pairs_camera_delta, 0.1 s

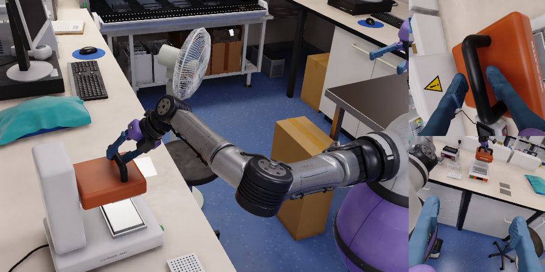R 560 -228 1304, -86 49 -13, -41 -50 76, 100. L -229 52 1123, -73 54 41, 65 39 65, 28. Camera 933, 3 -85 -53

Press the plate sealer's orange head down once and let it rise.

R: position x=+0 y=+0 z=+0 | L: position x=-3 y=+2 z=+2 rotation rx=+0.1 ry=+0.1 rz=+0.1 grip=-1
